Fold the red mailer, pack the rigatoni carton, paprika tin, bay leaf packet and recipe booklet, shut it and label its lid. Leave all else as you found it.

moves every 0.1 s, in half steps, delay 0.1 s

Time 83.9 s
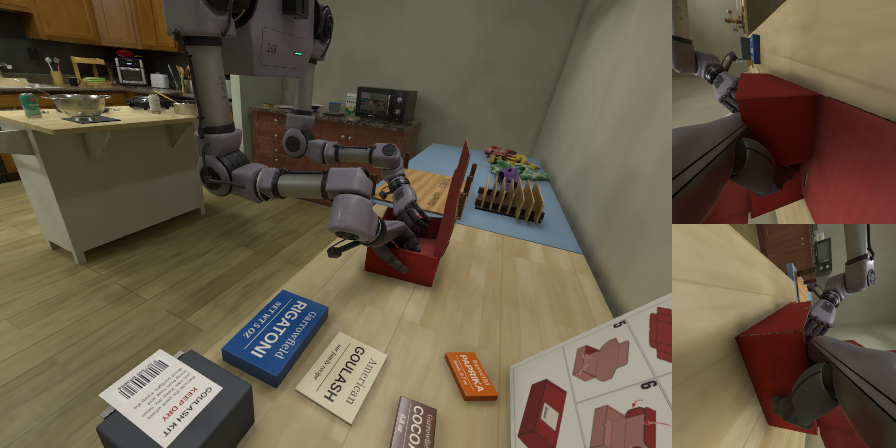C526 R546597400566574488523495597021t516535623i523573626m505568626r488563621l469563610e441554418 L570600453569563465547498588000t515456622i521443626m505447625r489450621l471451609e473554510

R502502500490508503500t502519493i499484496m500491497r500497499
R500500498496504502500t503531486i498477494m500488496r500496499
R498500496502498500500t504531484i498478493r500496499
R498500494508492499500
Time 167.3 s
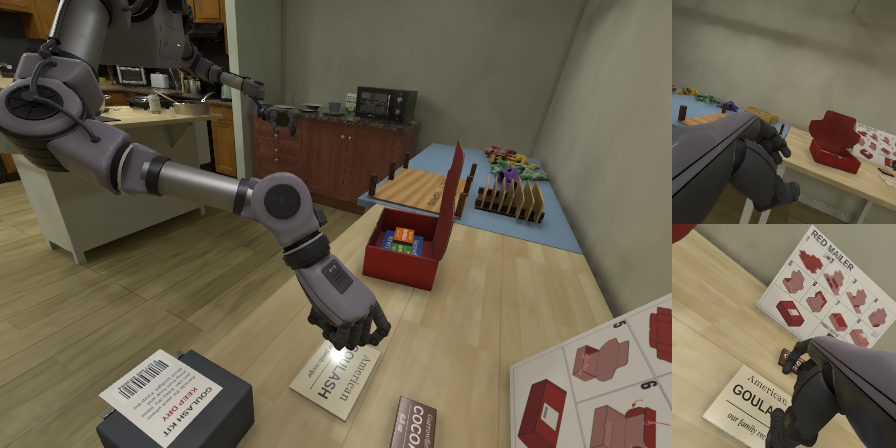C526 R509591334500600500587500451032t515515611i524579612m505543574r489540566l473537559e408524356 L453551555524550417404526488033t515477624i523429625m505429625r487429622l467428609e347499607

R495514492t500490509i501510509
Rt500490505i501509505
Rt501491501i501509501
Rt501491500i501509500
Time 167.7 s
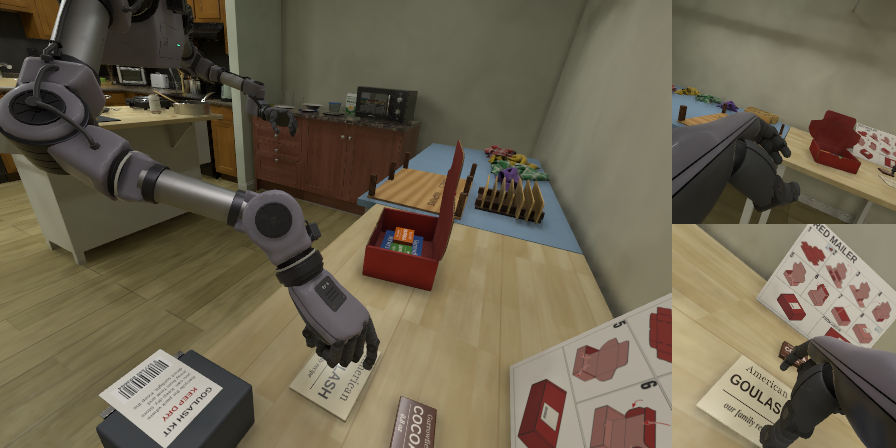C526 R507594332500600500588500452053t515500624i525593625m505543574r489540566l473537559e407525357 L453551555524550417404526488033t515477624i523429625m505429625r487429622l467428609e347499607

Rt500491499i501509499
Rt500493499
hold
hold
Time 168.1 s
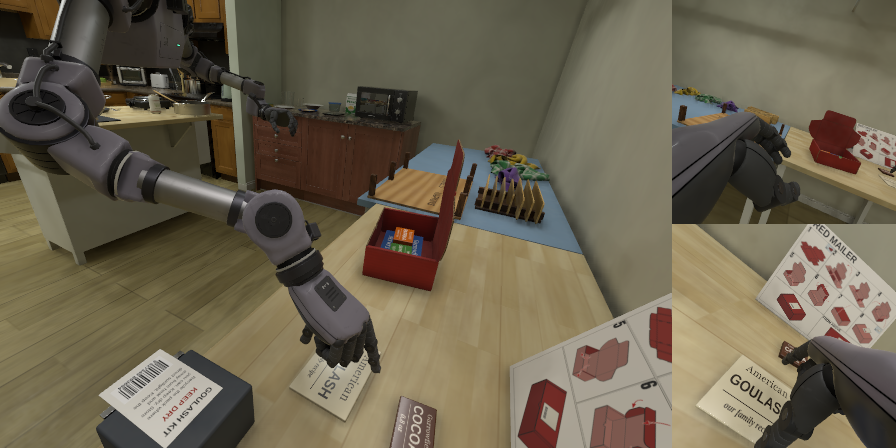C526 R507594332500600500588500452071t515488623i526605625m505543574r489540566l473537559e407525357 L453551555524550417404526488033t515477624i523429625m505429625r487429622l467428609e347499607

R502510504498500498500
R504518506
R503524510498502498500
R503520508
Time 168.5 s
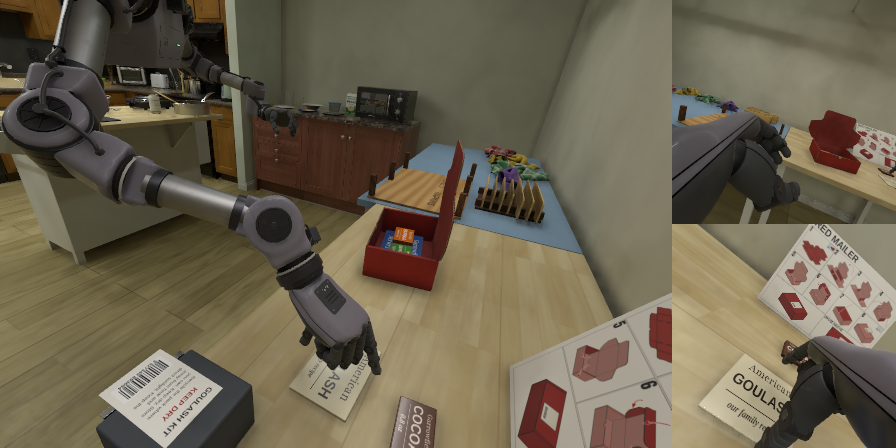C526 R508597333501600499588499452072t515488623i526605625m505543574r489540566l473537559e408527359 L453551555524550417404526488033t515477624i523429625m505429625r487429622l467428609e347499607

R502524506
R502528502500500498500
R500530500
R500528500
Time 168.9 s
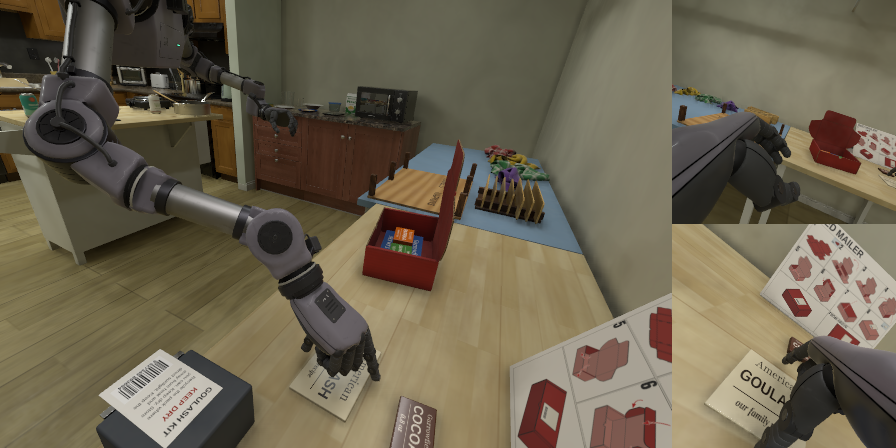C526 R508602334502600499587498451072t515488623i526605625m505543574r489540566l473537559e409531363 L453551555524550417404526488033t515477624i523429625m505429625r487429622l467428609e347499607

R500518500
R500508500
hold
Rt500503501i500498501
Rt500506502i500495501
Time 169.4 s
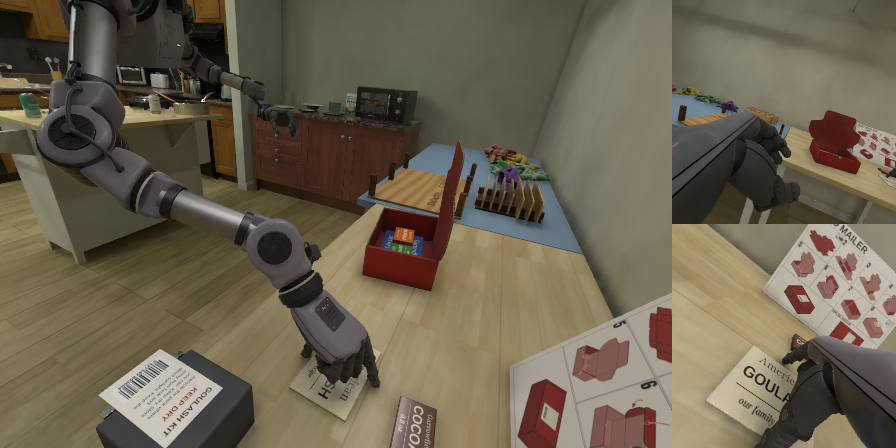C526 R508605334502600499587498451073t515486623i526605625m505543574r489540566l473537559e410533366 L453551555524550417404526488033t515477624i523429625m505429625r487429622l467428609e347499607

hold
Ri500496500
Rt500506501
Ri500500499
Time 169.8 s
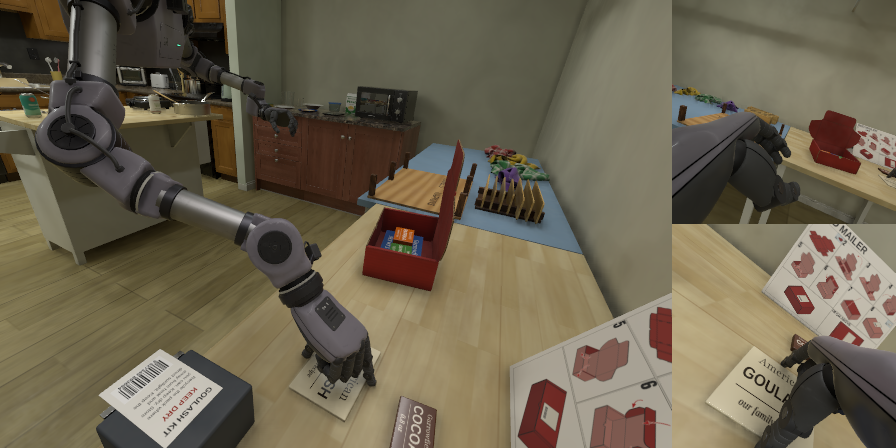C526 R509605334502600499587498451068t515488623i525598627m505543574r489540566l473537559e410533366 L453551555524550417404526488033t515477624i523429625m505429625r487429622l467428609e347499607

Rt500502501i500503499
Rt500506502i500498500m500500499r500500499
Rt501512503i500492501m500500497r500500497l500500498
Rt500516504i499489502
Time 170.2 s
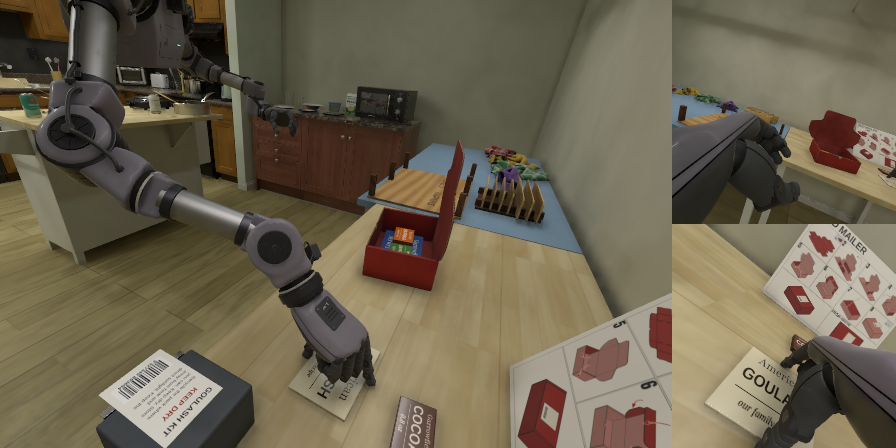C526 R509604334502600499587498451067t515489623i525597627m505543574r489540566l473537559e410533366 L453551555524550417404526488033t515477624i523429625m505429625r487429622l467428609e347499607

Rm500500497r500500497l500500497
Rm500500497r500500497
Rt501515503m500500497r500500497l500500498
Rm500500497r500500497l500500498
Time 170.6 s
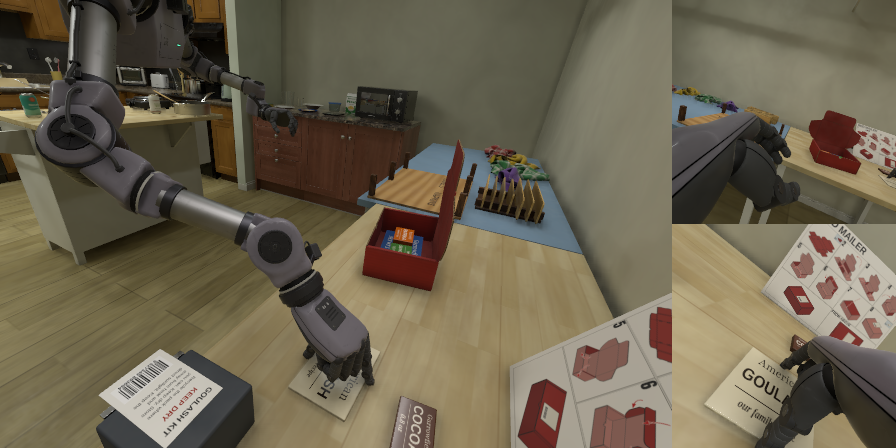C526 R509604334502600499587498451065t514490624i525595627m505543570r489540562l473537556e410533365 L453551555524550417404526488033t515477624i523429625m505429625r487429622l467428609e347499607

hold
Rm500500497r500501497l500501498
R496500502
R496494502m500500497r500501498l500501498
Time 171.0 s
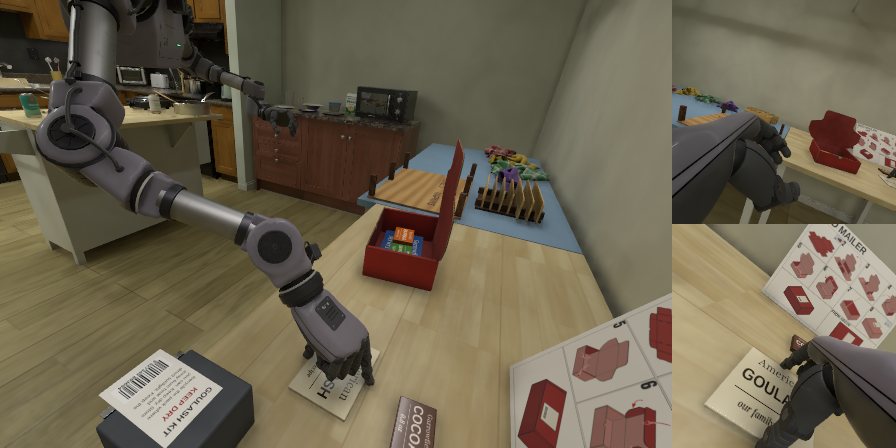C526 R509604334502600499587497451065t514490624i525595627m505543567r489540558l473538554e410533365 L453551555524550417404526488033t515477624i523429625m505429625r487429622l467428609e347499607

R498488500
R500482500m500501498r500501499l500501498
R502478498
R500476500
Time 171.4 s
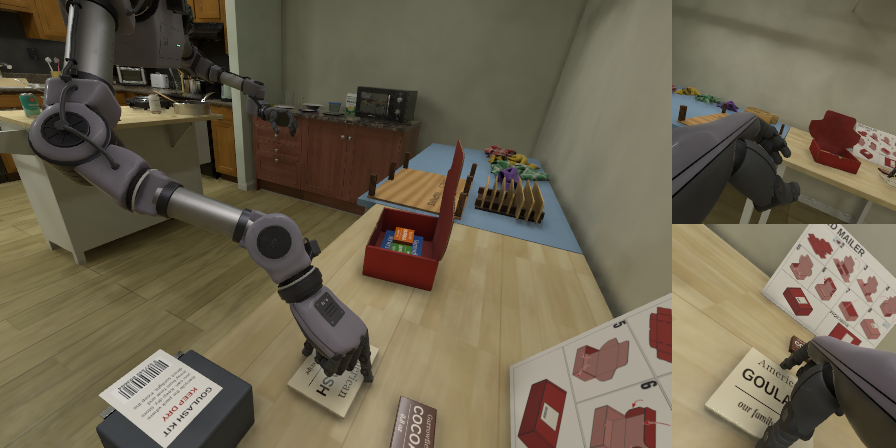C526 R508602334502600499587498451064t514490624i525595627m505544563r488542556l473539552e409532364 L453551555524550417404526488033t515477624i523429625m505429625r487429622l467428609e347499607

R500474500
R500474500
R500482500
R500490500
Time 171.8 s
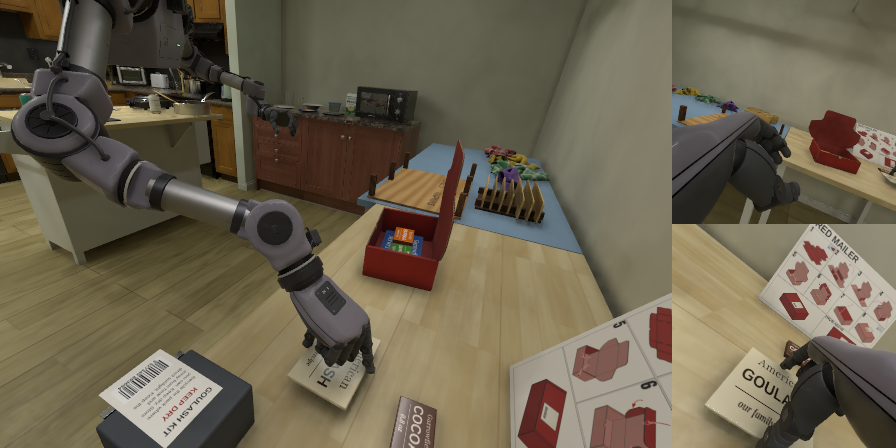C526 R508597334502600499587498451065t514490624i525595627m505544563r488542556l472539551e407528360 L453551555524550417404526488033t515477624i523429625m505429625r487429622l467428609e347499607

hold
hold
Rt503514503m500501500r500501500l500501500
hold
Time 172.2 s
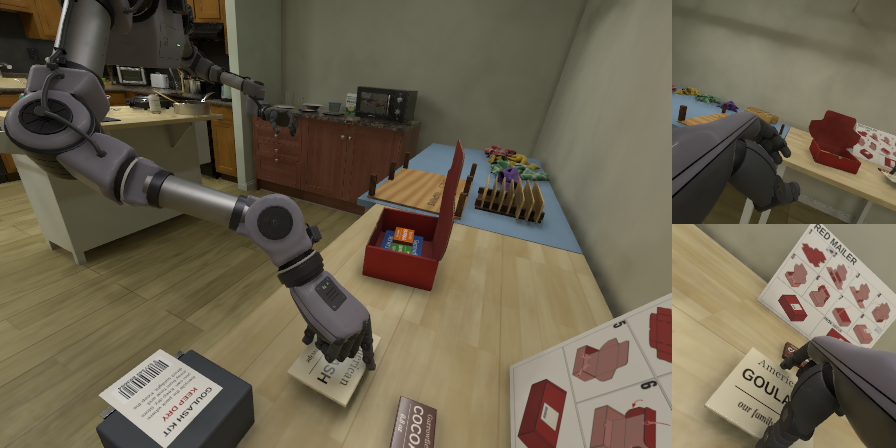C526 R508596334502600499587498451065t514490624i525595627m505544563r488542556l472539551e407528360 L453551555524550417404526488033t515477624i523429625m505429625r487429622l467428609e347499607

R500496500
R500472500
R500448500
R500434500
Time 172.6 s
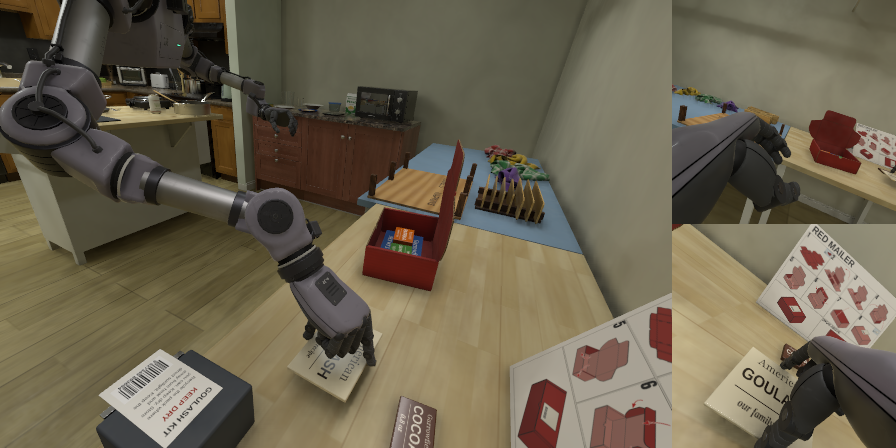C526 R508593334502600499587498451065t515490624i525595627m505545563r488543556l472540551e407527358 L453550555524550417404526488033t515477624i523429625m505429625r487429622l467428609e347499607

R502434502
R507440513t500515503i499492501
R512450527500498500500
R519464545500496502500
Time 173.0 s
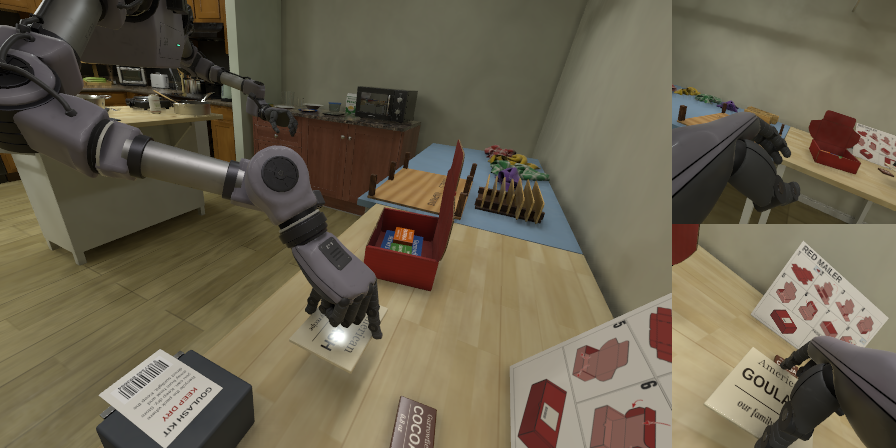C526 R509579337502600499587497451065t514490624i525595627m505545563r488543556l472540551e406515349 L453551555524550417404526488033t515477624i523429625m505429625r487429622l467428609e347499607

R524478560500496502500
R531490574502496500500
R534496583502494500500
R538500587500494500500t503515503
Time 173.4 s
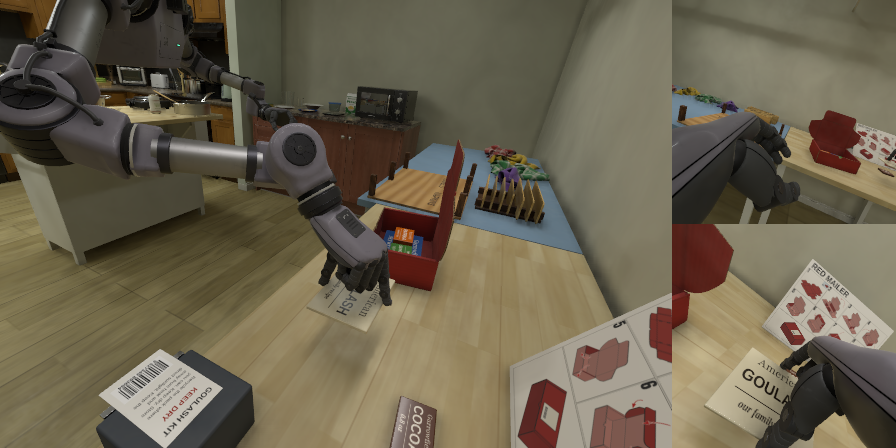C526 R514576349502600499589498454065t514490624i525595627m505545563r488543556l472540551e408521354 L453551555524550417404526488033t515477624i523429625m505429625r487429622l467428609e347499607

R538500587500494502500
R538500589500494502500
R538500589500494500500
R538500589500494500500
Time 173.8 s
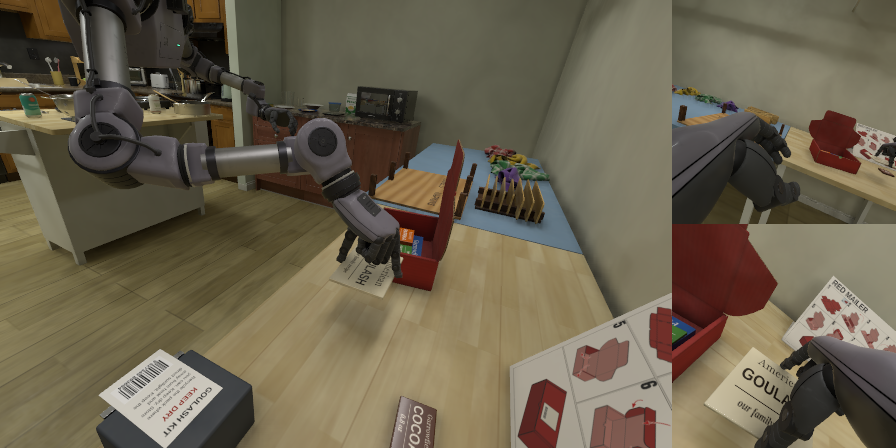C526 R522576366501600499591499458065t515490624i525595627m505545563r488543556l472540551e416535371 L453551555524550417404526488033t515477624i523429625m505429625r487429622l467428609e347499607

R538500589
R536500587500496500500
R538500589500494500500
R536500587500494500500
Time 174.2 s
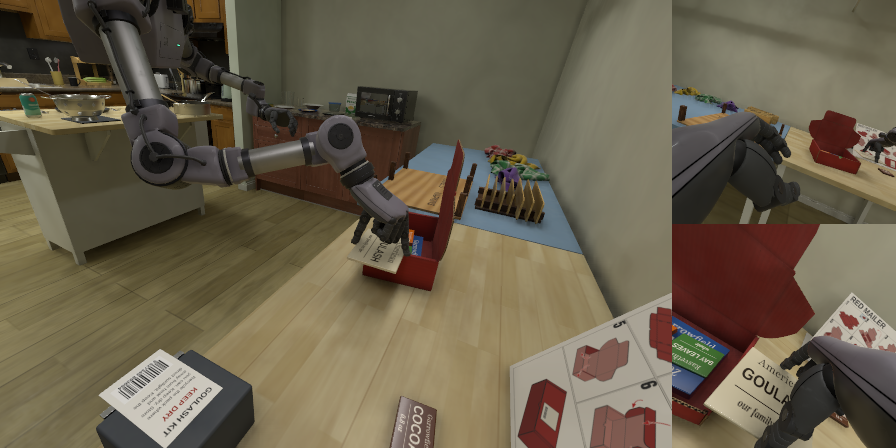C526 R530576387501600499592499462065t515490624i525595627m505545563r488543556l472540551e427544395 L453551555524550417404526488033t515477624i523429625m505429625r487429622l467428609e347499607

R536498585500494500500
R538500587500494502500
R538500589500494502500
R538500589500494500500t500514503
